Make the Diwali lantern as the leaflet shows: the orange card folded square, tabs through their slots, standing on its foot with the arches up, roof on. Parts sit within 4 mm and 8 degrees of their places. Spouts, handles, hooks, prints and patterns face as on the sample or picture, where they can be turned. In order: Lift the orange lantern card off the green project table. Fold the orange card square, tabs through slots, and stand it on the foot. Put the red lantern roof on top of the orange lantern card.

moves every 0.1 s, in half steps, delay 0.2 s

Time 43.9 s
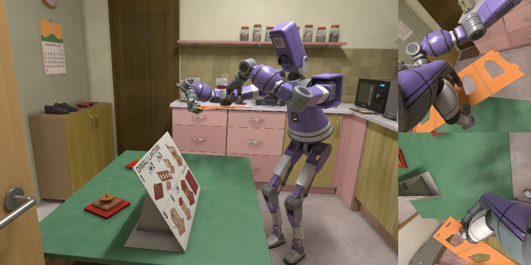C515 R500558604549499413491599493000t515539624i521550625m504549624r487547622e545553681 L548550601497600498549500413026t516481606i516425608m506457573r490459565e615537547

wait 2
Lt500501503i500497505m500500504r500500501
Lt502508512i500488514m499497520r500502513
Rt502525488i498482491m500496498r501496498 Lt500519517i502477516m498476542r498490539
Lt499526512i504475509m498445544r496453553
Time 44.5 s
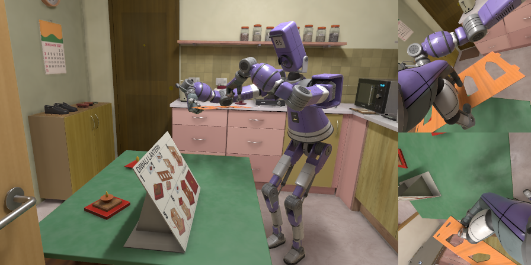C515 R500558604549499413491599493000t515539624i521550625m504549624r487547622e545553680 L548549602497600498549500413028t517482608i516422611m506457577r490460567e614536547

Lt500522505i505485502m499448528r496436540
Lt500511500m500462508r500452516
Lt499504500i502499500m500483500r501475500
Lt498502499r501490498
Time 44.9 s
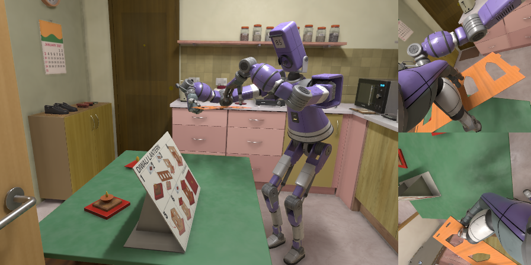C515 R500558604549499413491599493000t515539624i522550625m504549624r487547621e545553680 L548549602497600498549500413094t517510624i520395624m504405626r486409624e614536547

Li500499500
Lt499498501i500507501m500503500r500500499
L504500498504500503500t500492502i500513501m500509500r500508500
L510500497510502506500t500487502i500514501m500512500r500511500
